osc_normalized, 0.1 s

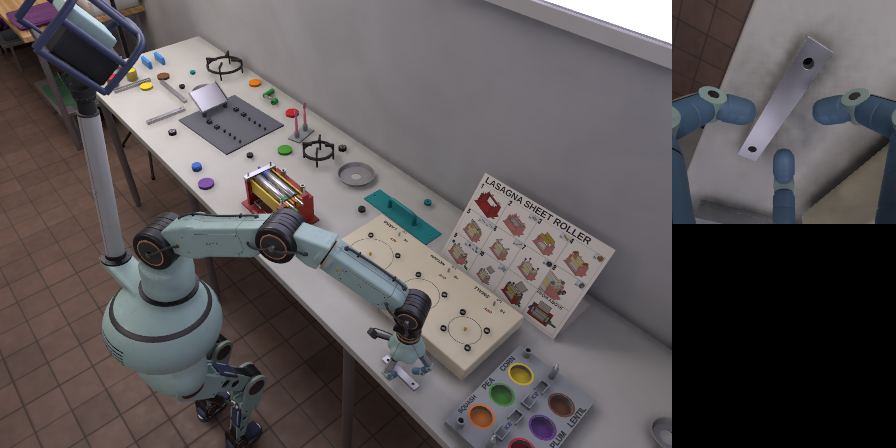R 238 -629 18, -1 0 -100, 99 -10 -1, 46, tips 0 -31 133, 27 16 133, -27 15 133. Base. Camera -414 -1021 1250, 52 51 -69, 70 -71 0

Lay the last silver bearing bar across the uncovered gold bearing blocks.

[0.004, -0.002, -0.036, 0.000, 0.000, 0.000, 0.34, 0.000, 0.000, 0.000, 0.000, 0.000, 0.000, 0.000, 0.000, 0.000, 0.000, 0.000, 0.000]
